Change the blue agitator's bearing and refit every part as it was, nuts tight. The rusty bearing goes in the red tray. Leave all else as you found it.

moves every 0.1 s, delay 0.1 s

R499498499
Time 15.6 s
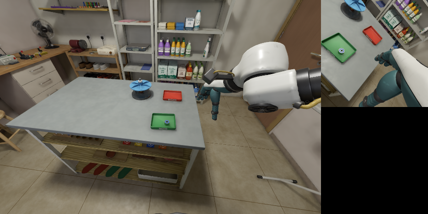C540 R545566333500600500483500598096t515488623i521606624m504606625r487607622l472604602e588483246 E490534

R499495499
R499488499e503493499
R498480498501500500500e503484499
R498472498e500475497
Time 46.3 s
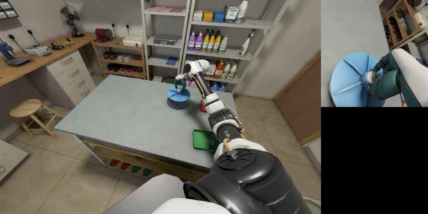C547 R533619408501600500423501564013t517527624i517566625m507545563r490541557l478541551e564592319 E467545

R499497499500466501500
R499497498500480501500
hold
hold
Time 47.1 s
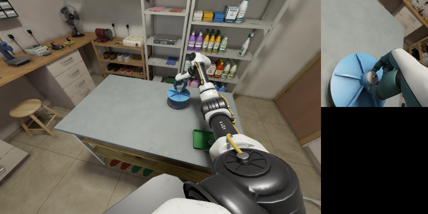C547 R533619408500600500404500527014t515527624i517566626m507545563r490543556l478542550e556584326 E467545

R500498498500540500500t500496500i501504500
R500498498500545500500
R499498498500548500500i501502500
R498498498500549500500t500498500i499500500m500499504r500498504l500499503
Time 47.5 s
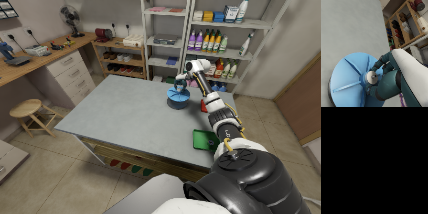C547 R533619408501600500430501571020t515523625i518570626m507545563r490543556l478542550e565593317 E467545

R499498499501551500500i498501500m500498507
R500499499501553500500i497501500m500498507r500498507l501498506
R500499498500555500500m499500506r500500504l500499503
R499499498500555500500m499501504r500500504l501498503
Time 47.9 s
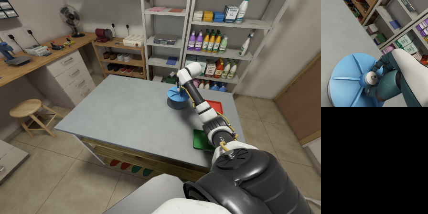C547 R533618408500600501493499600021t515521625i516572626m507543569r490541560l478540554e558602313 E467545

R499499498499555500500m500501503r500500502l501499503
R499499498499554500500m500500502r500500502
R499498498499554499500r500500502
R498498498499554499500l500500501
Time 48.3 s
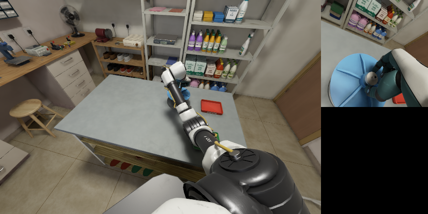C547 R533619408499600501563500577022t515521625i516572626m506544574r490541564l479539558e536603317 E467545

R498498498499549499500r500499501
R499498497499541499500
R500498497500535499500
R500498497500528500500
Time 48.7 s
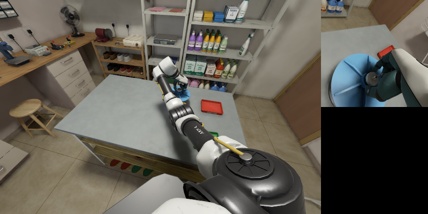C547 R533619408500600500598500521022t515521625i516572626m506543574r490540566l479539559e521590325 E467545

R500498498500517500500
hold
R499498498
hold
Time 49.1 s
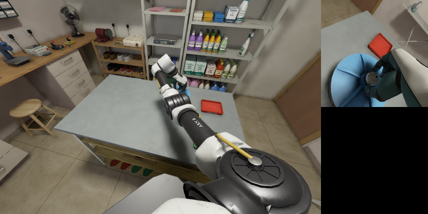C547 R533619408500600500600500494022t515521625i516572626m506543574r490540566l479539559e517579329 E467545

Rt500503500i500497500
R500498498500497500500t500513500i500487500
R500498498500493500500
R501498498500483500500t500504500i500497499
R501498498500473500500t500506498i501492497m500500499r500500499l500501499
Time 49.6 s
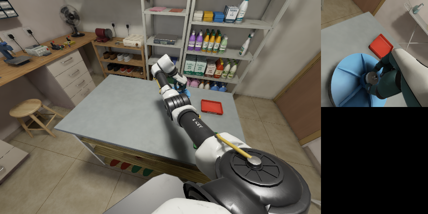C547 R533619408500600500600500499013t515526625i515567627m506543574r490540566l479539559e517581328 E467545

R501498498500463500500t501513495i502486494m500500497r500500497l501500498
R500498498500455500500t501517494i503483494l501500497
R500498498500450500500m500500497r500500497l501500497
R500497498500448500500t500519495i502483495m500500497r500500497
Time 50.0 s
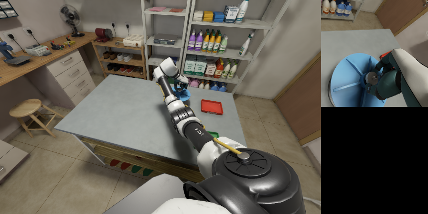C547 R533619408500600500589500545013t516526624i515565625m506543572r490540564l479539557e526597321 E467545

R500497499500446500500m500500497r500500497l500500498
R500497499500445501500i502483495m500500497r500500497l500500498
R500497499500445501500
R500497499500446501500t500518495m500500497r500501497l500501498
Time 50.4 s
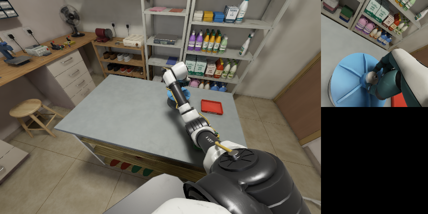C547 R533619408501600500535500594012t516527624i515566625m506544568r490540560l479539554e545604315 E467545

R500497499500446501500
R500497499500448501500m500500497l500501498
R500497499500449501500r499501499l500501499
R500497499500451501500
